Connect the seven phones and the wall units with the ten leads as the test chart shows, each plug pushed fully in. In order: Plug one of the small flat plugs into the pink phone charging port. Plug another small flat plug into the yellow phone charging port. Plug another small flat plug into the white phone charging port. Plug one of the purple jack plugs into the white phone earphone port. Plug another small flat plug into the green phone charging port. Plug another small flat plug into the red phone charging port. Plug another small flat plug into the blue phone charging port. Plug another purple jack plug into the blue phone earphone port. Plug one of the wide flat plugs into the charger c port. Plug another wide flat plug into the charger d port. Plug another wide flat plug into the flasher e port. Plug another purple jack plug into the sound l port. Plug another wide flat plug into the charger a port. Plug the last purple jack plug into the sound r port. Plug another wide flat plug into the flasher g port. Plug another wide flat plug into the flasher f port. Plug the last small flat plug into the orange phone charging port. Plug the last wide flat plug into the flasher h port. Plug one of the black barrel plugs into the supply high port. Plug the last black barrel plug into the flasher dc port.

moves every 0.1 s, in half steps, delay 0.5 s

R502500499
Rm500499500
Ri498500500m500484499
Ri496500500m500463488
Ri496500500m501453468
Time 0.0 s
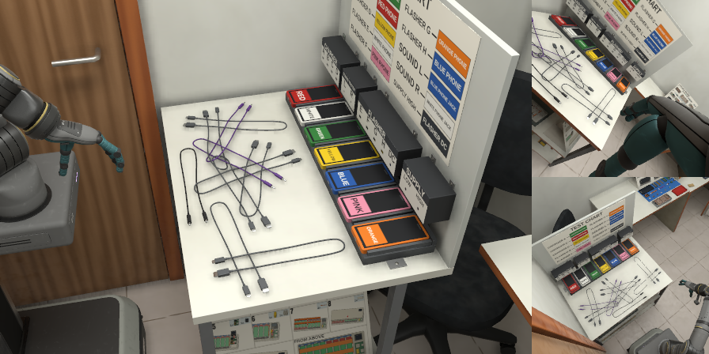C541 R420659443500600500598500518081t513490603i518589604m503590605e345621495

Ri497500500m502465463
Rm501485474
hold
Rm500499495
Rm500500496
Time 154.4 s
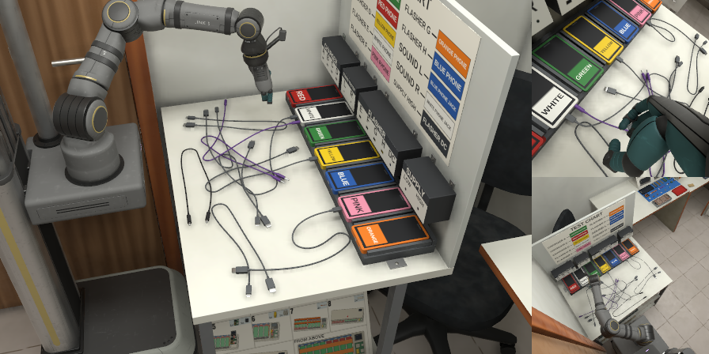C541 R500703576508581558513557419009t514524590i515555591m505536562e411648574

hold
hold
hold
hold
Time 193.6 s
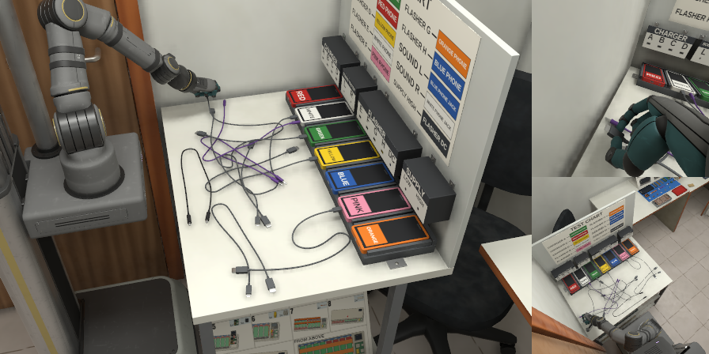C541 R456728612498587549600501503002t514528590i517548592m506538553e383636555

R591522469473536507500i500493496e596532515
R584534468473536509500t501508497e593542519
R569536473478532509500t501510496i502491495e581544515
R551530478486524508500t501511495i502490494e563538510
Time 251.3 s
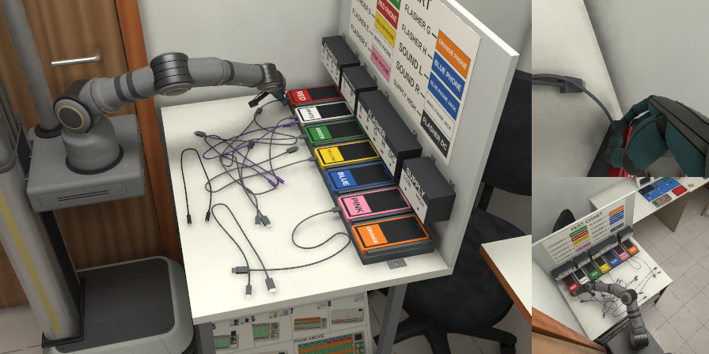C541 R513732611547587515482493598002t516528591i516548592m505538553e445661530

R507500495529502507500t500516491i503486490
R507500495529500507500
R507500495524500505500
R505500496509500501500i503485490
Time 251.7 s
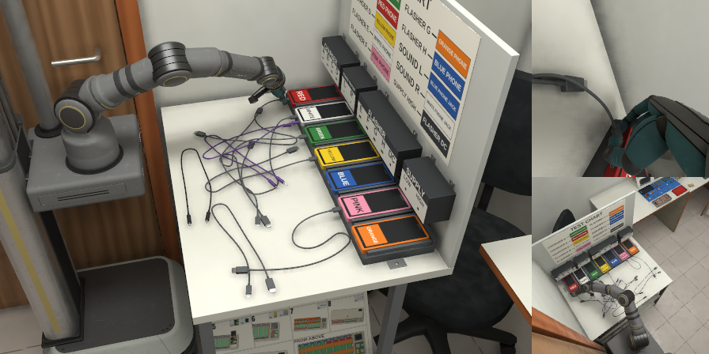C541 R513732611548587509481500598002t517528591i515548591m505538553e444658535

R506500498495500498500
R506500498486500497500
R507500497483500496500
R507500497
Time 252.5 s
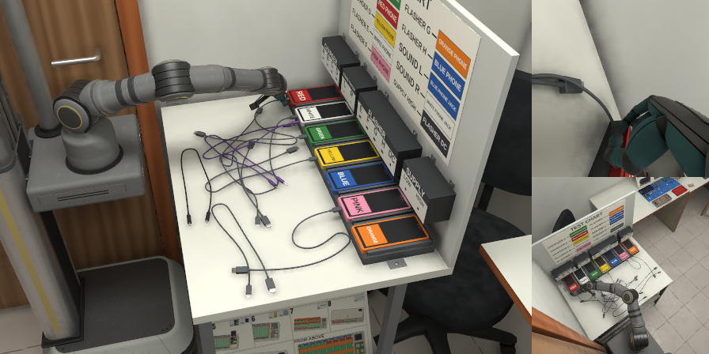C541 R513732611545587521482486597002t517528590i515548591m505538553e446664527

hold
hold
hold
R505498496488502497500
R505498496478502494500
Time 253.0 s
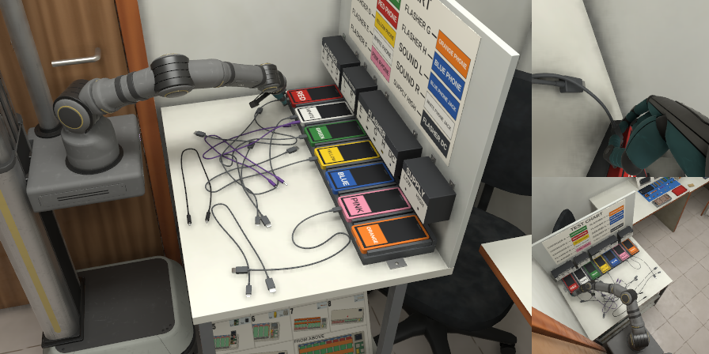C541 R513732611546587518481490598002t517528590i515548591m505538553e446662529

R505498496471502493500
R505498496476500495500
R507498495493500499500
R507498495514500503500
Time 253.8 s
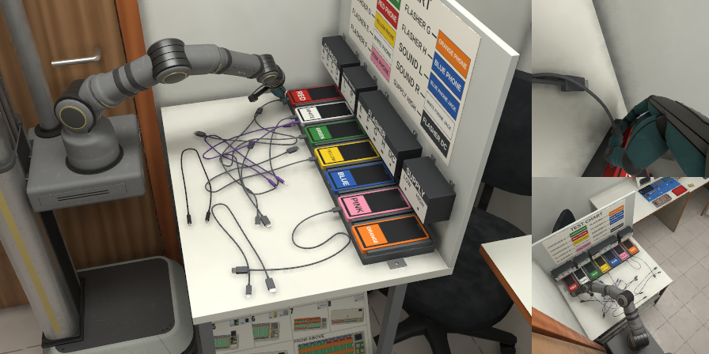C541 R513732611549587505481505598002t517528591i515548591m505538553e444657536

R508500494514500503500t499515491
R508500494495500498500
R509500496480502493500
R509498496478502494500
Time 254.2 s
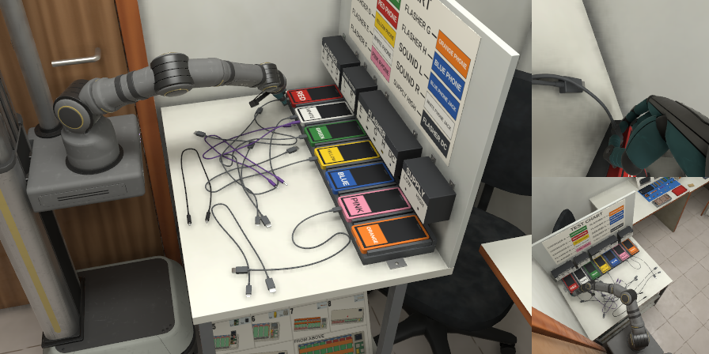C541 R513732611545587520482487598002t517528591i515548591m505538553e446662530

R509498496483502496500
hold
hold
hold
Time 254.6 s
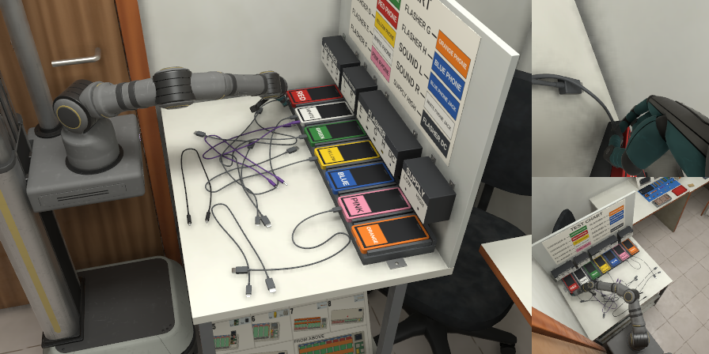C541 R513732611545586524482483597002t517528590i515548591m505538553e446666526

hold
hold
R510500493502500499500
R509500492509500501500
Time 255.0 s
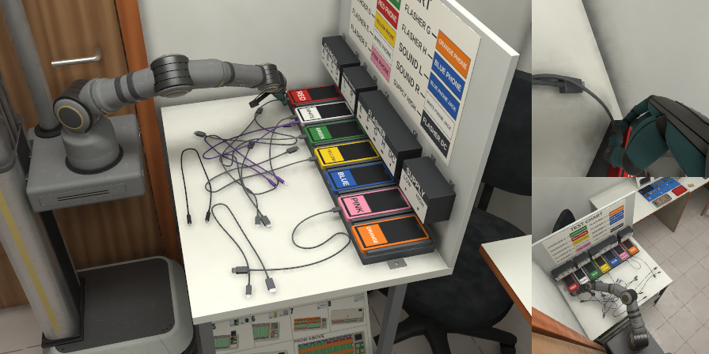C541 R513732611546587518482490598002t517528590i515548591m505538553e446662529

R510498489516502502500
R510498489507502501500
R511498491490502498500
R510500493478502494500
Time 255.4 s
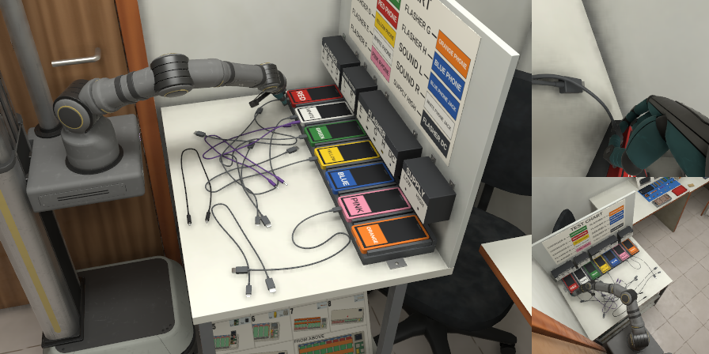C541 R513732611546587518482490598002t517528590i515548591m505538553e446662529

R508500494475502493500t499514492i504484488
R510500493490502498500
R509500492507500501500
R509500492512500503500
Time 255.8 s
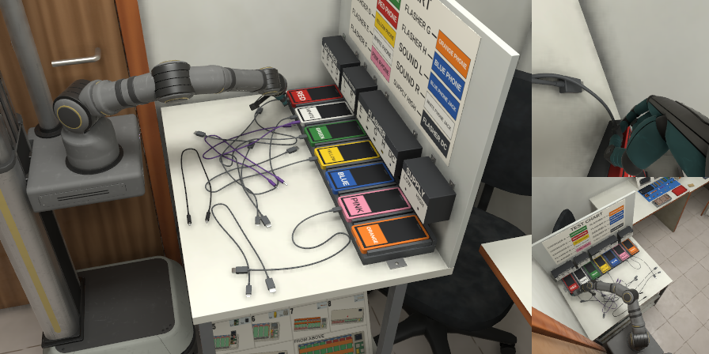C541 R513732611545587521482486597002t516529590i515549592m505538553e446664527

hold
hold
R510500493502502499500
hold
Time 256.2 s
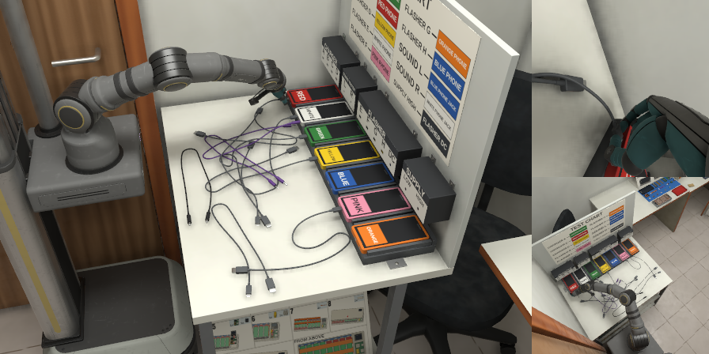C541 R513732611547587514482494598002t516529590i515549591m505538553e445660531

hold
hold
hold
hold
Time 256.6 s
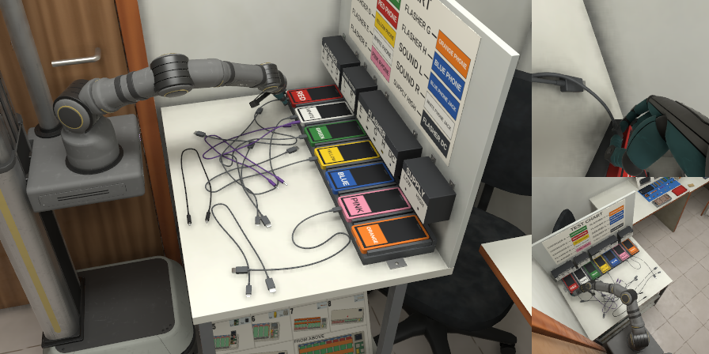C541 R513732611546587517481491598002t516529590i515549591m505538553e446662529

Rt500518490i505480485
Rt500519489i505479484
hold
R512500493i505479483
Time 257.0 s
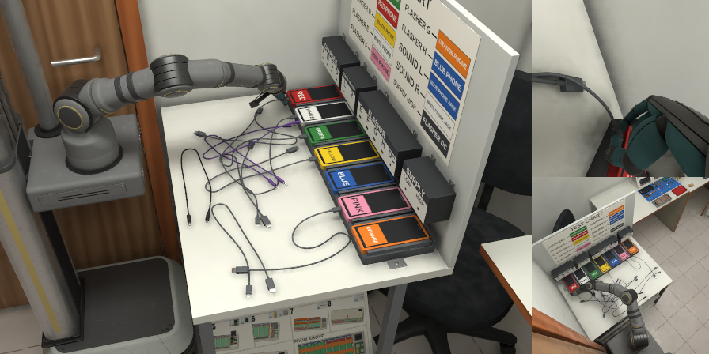C541 R513732611546587518481490598002t516529590i515549591m505538553e446662529

R514500492
R517500493
R518500492
R520500491
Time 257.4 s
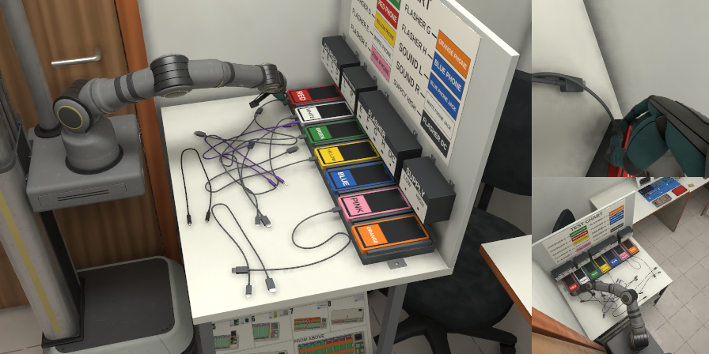C541 R513732611546587518481490598002t516529590i515549591m505538553e446662529

R518500492
hold
hold
hold
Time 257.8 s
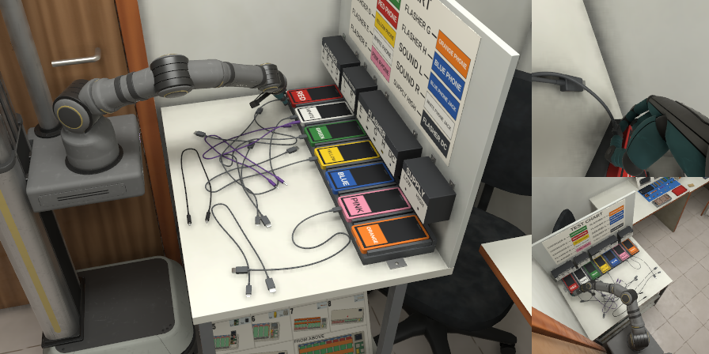C541 R514732611546587518481490598002t514529590i516549591m505538553e446662529

hold
R510500493
R509500496
hold
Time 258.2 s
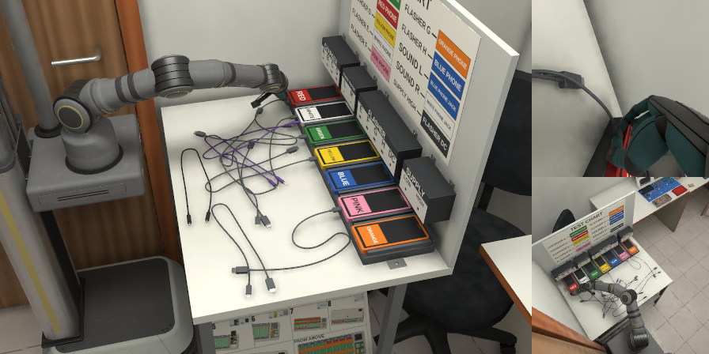C541 R514732611546587518481490598002t514529590i516549591m505538553e446663529

R511500495
hold
hold
hold
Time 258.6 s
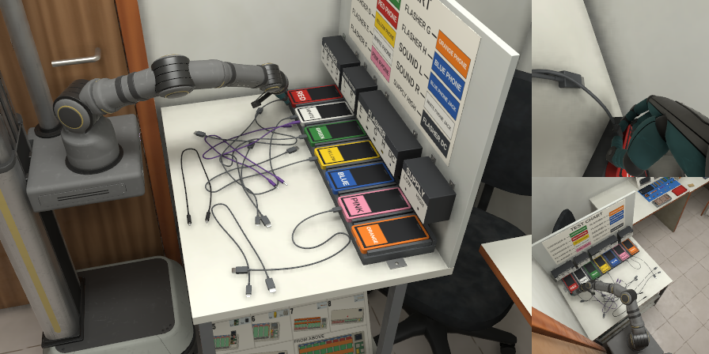C541 R515732611546587518481490598002t514529590i516549591m505538553e446663530

hold
hold
R506498498t501515492i503483488
R502498499t500505498i501493497
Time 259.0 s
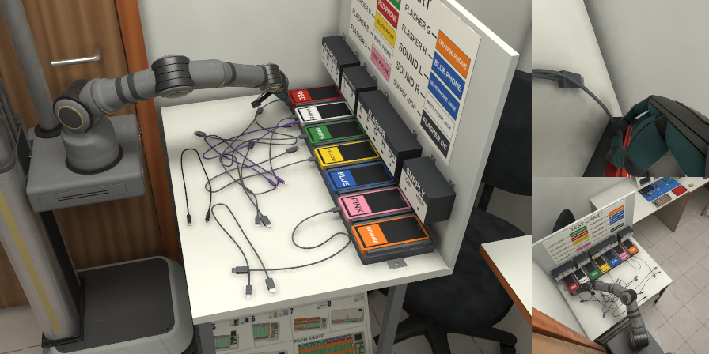C541 R515732611546587518481490598002t514529590i516549591m505538553e446663530

Rt500499500i500501500
R500500500
R495500498t500498500i500502500
R485502496t500497500i500503500
R475502493t500495501i500504500
R470500491t500497500i499503500m500500502
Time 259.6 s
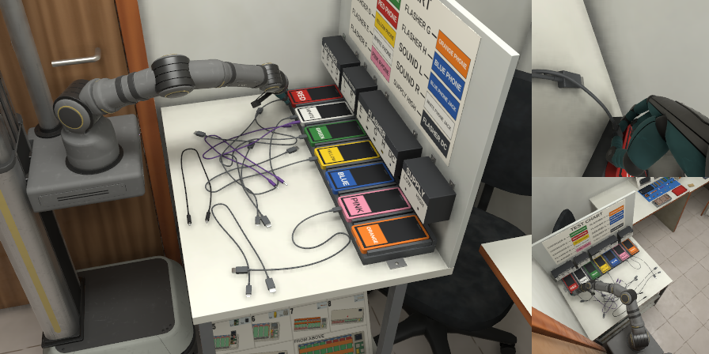C541 R515732611546587517482490598002t514529590i516549592m505538553e446662530

R477484492i499502500m500500505
R487470495m500498506
R493458499m500499506
R496456500m500500505
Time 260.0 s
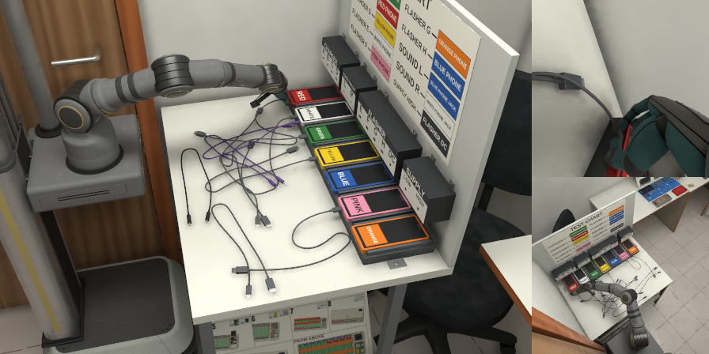C541 R514732611547587517482490598005t514527590i516551592m505538553e446662529

R497468499
hold
hold
R502498499
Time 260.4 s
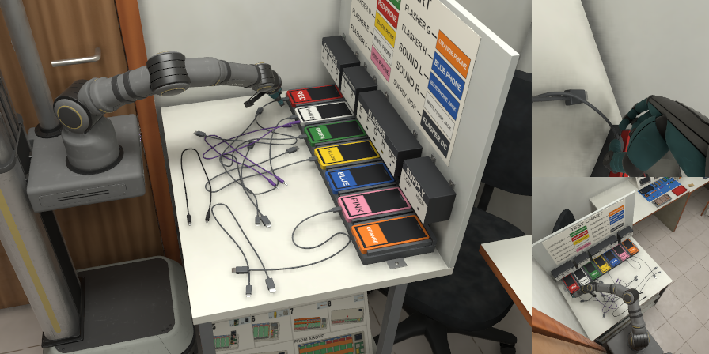C541 R510729610547587517482490598009t514524590i515555592m505536558e443657527

hold
hold
hold
hold
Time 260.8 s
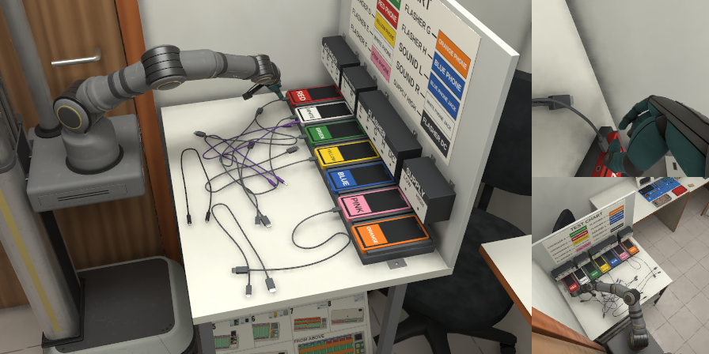C541 R509724610546587517482490598009t514524590i515555592m505537562e442655527

hold
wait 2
R485488496t500498500i499502500
R477476492501502502500
R483462486504510505500
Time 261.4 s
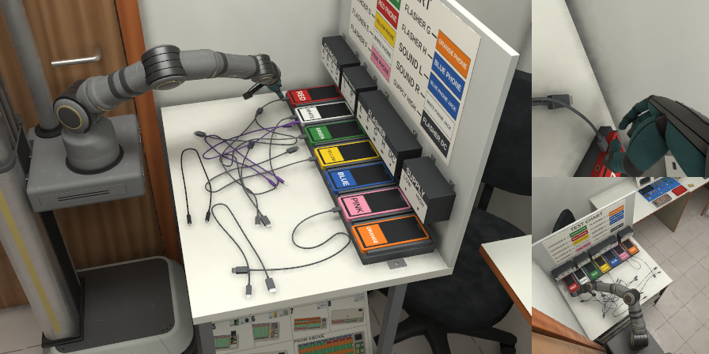C541 R509724610546587517482490598009t514524590i515555592m505537562e442655527

R502454480510520509500
R524456475517538514500
R541466469523552518500
R552474465528562520500
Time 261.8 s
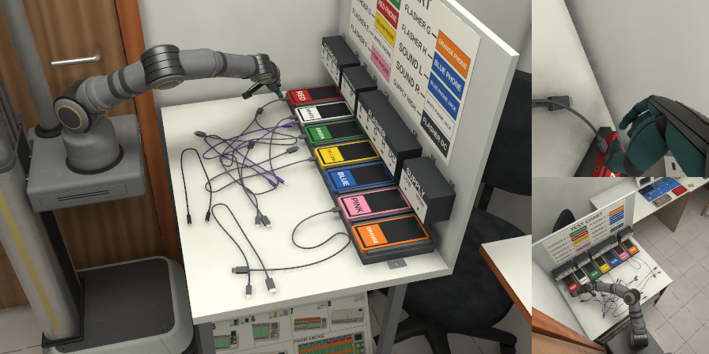C541 R508723609546587517482490598011t514523590i514556592m505537562e442655526

R556480458528564520500
R555484455530566520500
R555488450530566520500
R553488447530566520500
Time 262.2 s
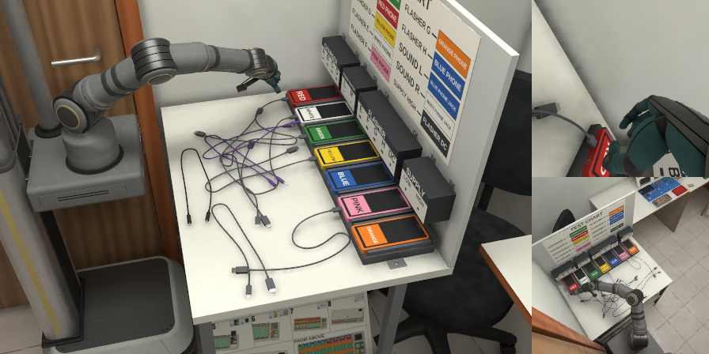C541 R509716606544588516498483598012t514522590i514557592m505537562e438650524

R554490442529566518500
R551490437529566516500
R550492433529568516500
R547492427530568513500
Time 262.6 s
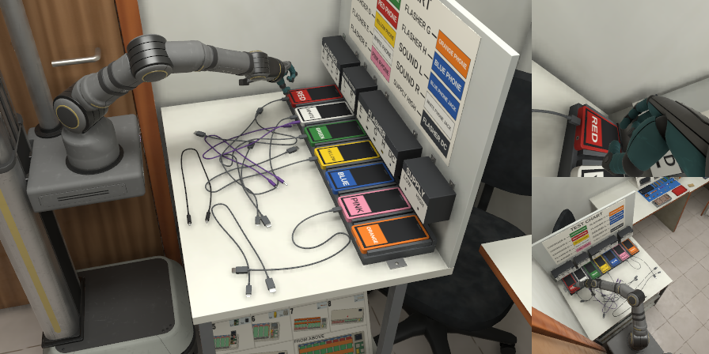C541 R518713599539591516538468587012t514522590i514557592m505537562e436647523

R542492425530568513500e490482522
R538494421529568512500e490484522
R536496417526570510500e491484525
R531496415526570510500
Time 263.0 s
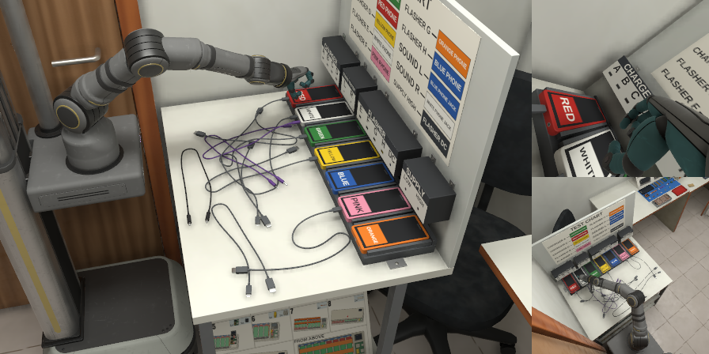C541 R528711587535592518575461554012t514522590i514557592m505537562e434644525

R525496411525570509500
R520496409527570506500
R514496407527570506500
R510498407526570504500
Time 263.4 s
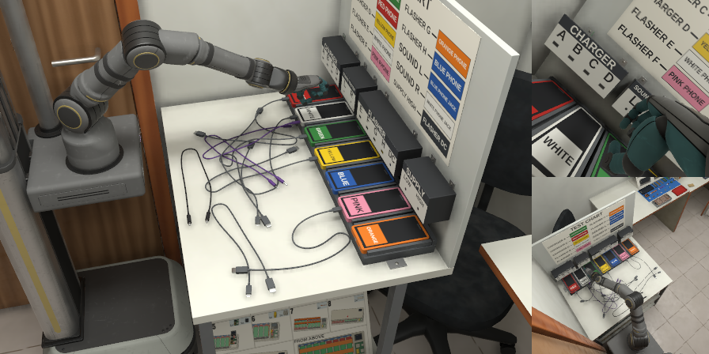C541 R534710576535591520590461517012t514522590i514557592m505537562e432642528

R504498407523570503500
R497500408523572503500
R493500407522572501500
R487500408520572502500
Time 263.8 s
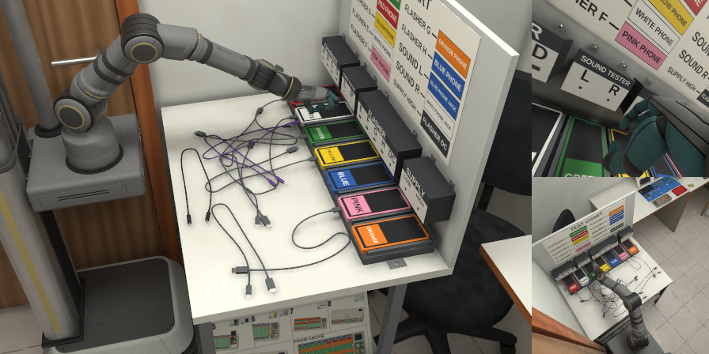C541 R539710560540590520590466472012t514522590i514557592m505537562e431640532

R481502410520572500500
R474502413519572498500
R470502415516574497500
R465502419516574497500
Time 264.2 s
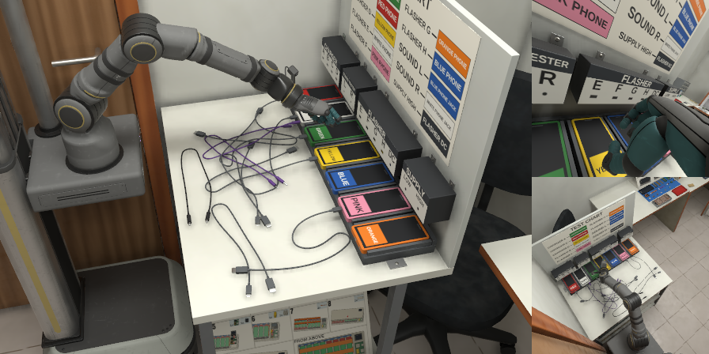C541 R539709544545588515570476433012t514522590i514557592m505537562e431640532

R461502423514574498500
R456504428514574496500
R451504432512574497500
R447504438511574495500
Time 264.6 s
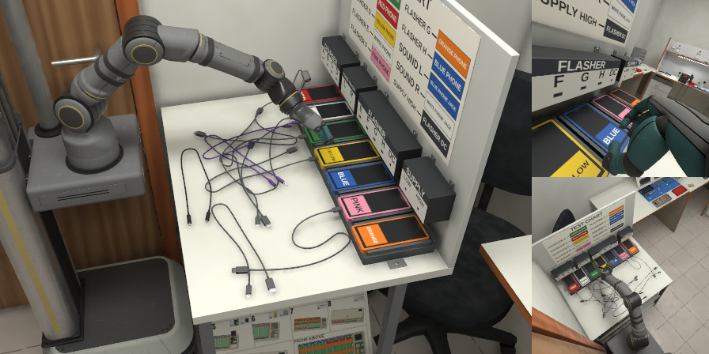C541 R536710528550586505534486407012t514522590i514557592m505537562e432641531

R445504443509574496500
R441508449507574497500
R439508454507574497500
R438510461506576498500
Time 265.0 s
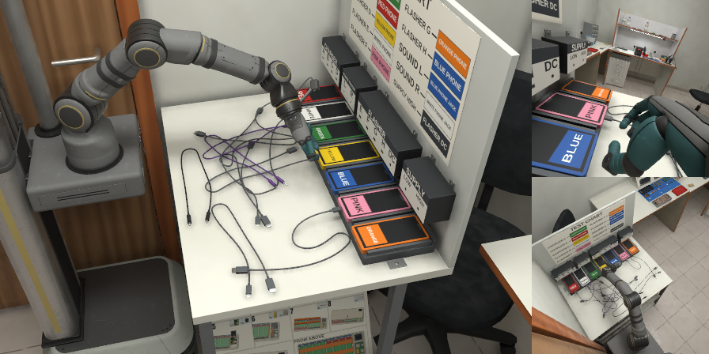C541 R529710514551585490490495401012t514522590i514557592m505537562e434643530

R436510469504576498500
R436514477503576501500
R436516482503576501500
R436522488502576504500
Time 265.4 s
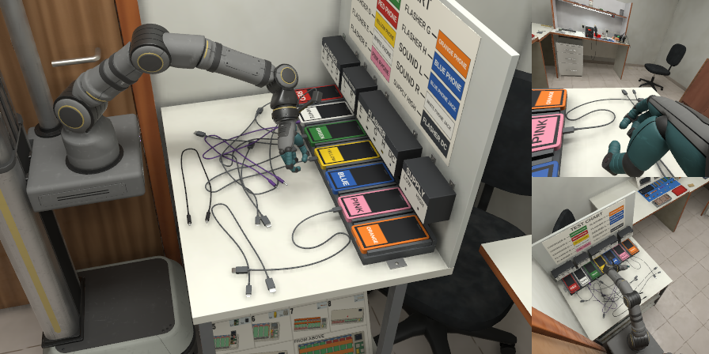C541 R518711504545585474448501415012t514522590i514557592m505537562e436645530

R439528494502574504500
R445550498501568506500
R453572496501560506500
R470586496501540506500
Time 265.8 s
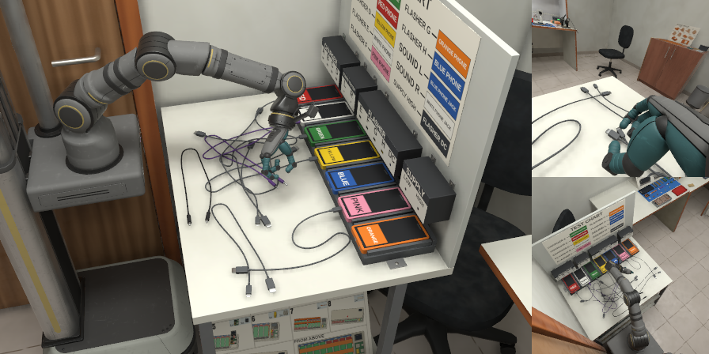C541 R507713498530586458416504446012t514522590i514557592m505537562e439649528

R484584494
R497558497
R499528498500502500500
hold
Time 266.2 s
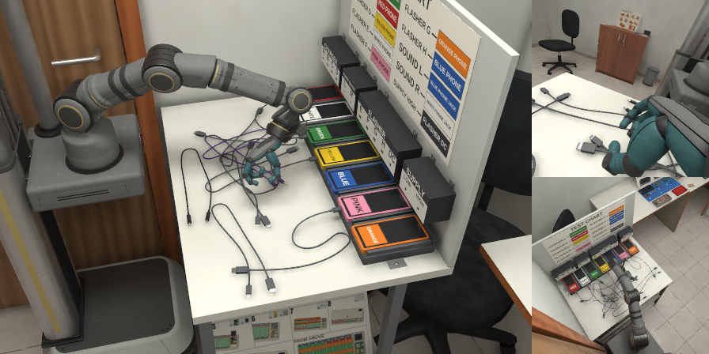C541 R495719497508586451401502487012t514522590i514557592m505537562e442656526

hold
R500500500
hold
hold
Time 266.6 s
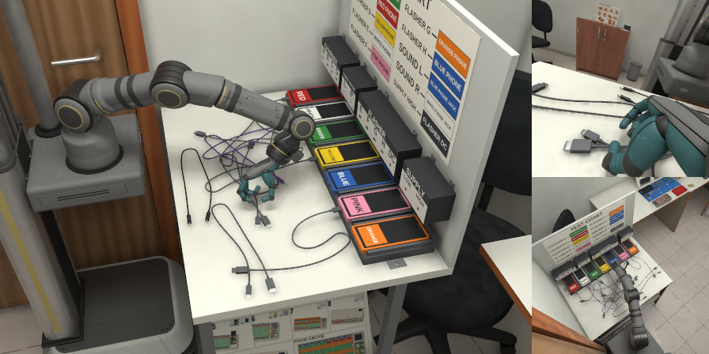C541 R492732496500587450400500500012t514522590i514557592m505537562e446665524

hold
hold
hold
hold
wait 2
